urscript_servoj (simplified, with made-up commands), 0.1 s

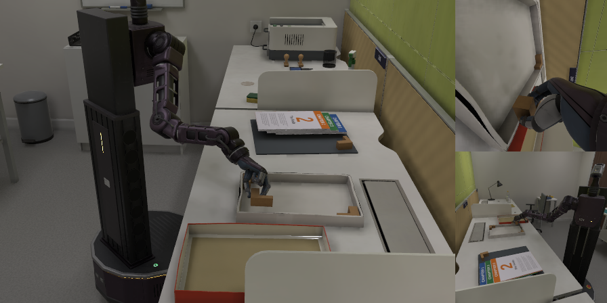R joints -37 30 82 77 28 -47 -36, -29 -742 69, -45 -45 -77, 70 -72 1, 20, tips 12 21 104, 20 53 106, 6 54 105, -9 35 47, -18 35 42. Torso joints 642. Base. Camera -918 -1663 812, 58 69 -42, 76 -65 -1
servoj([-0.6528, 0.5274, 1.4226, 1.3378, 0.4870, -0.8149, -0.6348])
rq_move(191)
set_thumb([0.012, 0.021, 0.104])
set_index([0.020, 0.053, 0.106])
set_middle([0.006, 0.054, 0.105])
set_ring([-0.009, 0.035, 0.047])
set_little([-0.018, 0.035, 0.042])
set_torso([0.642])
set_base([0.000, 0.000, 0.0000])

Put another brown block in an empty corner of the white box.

servoj([-0.5985, 0.5196, 1.3878, 1.2474, 0.4535, -0.7131, -0.6357])
rq_move(237)
set_thumb([0.015, 0.043, 0.097])
set_index([0.018, 0.040, 0.102])
set_middle([0.005, 0.044, 0.101])
set_little([-0.018, 0.035, 0.043])
set_base([0.000, 0.000, -0.0001])
